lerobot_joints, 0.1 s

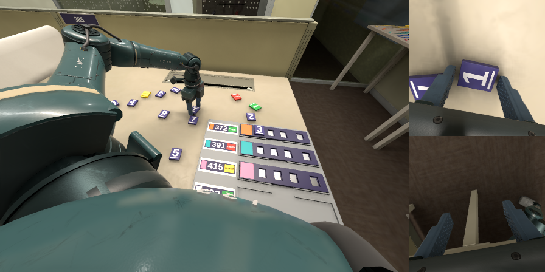R joints 94 45 -96 76 -87 88 -91, 551 -296 111, 1 -1 -100, -85 -53 0, 72. L joints 102 67 -122 84 -82 69 117, 464 457 20, 1 -1 -100, 97 23 1, 60. Torso joints 288. Base. Head 42 49. Camera 87 52 462, 48 44 -76, 67 -74 0
{"right_j1.pos": 94.3, "right_j2.pos": 44.8, "right_j3.pos": -96.0, "right_j4.pos": 76.4, "right_j5.pos": -86.8, "right_j6.pos": 87.8, "right_j7.pos": -90.7, "right_grip.pos": 65, "left_j1.pos": 102.1, "left_j2.pos": 67.4, "left_j3.pos": -122.3, "left_j4.pos": 84.1, "left_j5.pos": -82.4, "left_j6.pos": 69.0, "left_j7.pos": 117.2, "left_grip.pos": 55, "t1.pos": 287.6, "forward.pos": 0.0, "left.pos": 0.0, "turn_left.pos": 0.0, "pan.pos": 42.2, "tilt.pos": 49.5}

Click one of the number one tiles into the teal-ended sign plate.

{"right_j1.pos": 94.3, "right_j2.pos": 44.8, "right_j3.pos": -96.0, "right_j4.pos": 76.4, "right_j5.pos": -86.8, "right_j6.pos": 87.8, "right_j7.pos": -90.7, "right_grip.pos": 65, "left_j1.pos": 101.8, "left_j2.pos": 67.4, "left_j3.pos": -122.3, "left_j4.pos": 84.1, "left_j5.pos": -82.4, "left_j6.pos": 68.7, "left_j7.pos": 117.2, "left_grip.pos": 55, "t1.pos": 287.6, "forward.pos": 0.0, "left.pos": 0.0, "turn_left.pos": 0.0, "pan.pos": 42.0, "tilt.pos": 49.4}
